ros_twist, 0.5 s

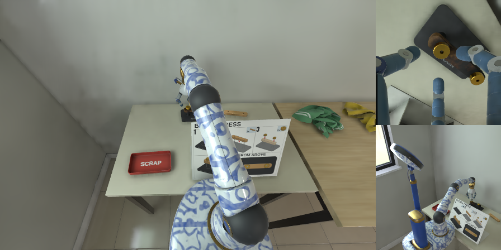R 666 143 981, 1 1 -100, 29 -96 0, 55, tips 0 -36 147, 30 18 147, -30 18 147. Base. Head -1 52. Camera 16 150 1595, 62 -1 -79, -1 -100 0

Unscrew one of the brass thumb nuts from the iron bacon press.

twist: {linear: {x: 0.001, y: 0.000, z: -0.009}, angular: {x: 0.00, y: 0.01, z: 0.01}}
gripper: {position: 0.054}
thumb: {thumb_x: 0.000, thumb_y: 0.004, thumb_z: 0.000}
index: {index_x: -0.002, index_y: -0.001, index_z: 0.000}
middle: {middle_x: 0.002, middle_y: -0.001, middle_z: 0.000}
cmd_vel: {linear: {x: 0.000, y: 0.000}, angular: {z: 0.000}}
head: {pan: 0.00, tilt: 0.00}
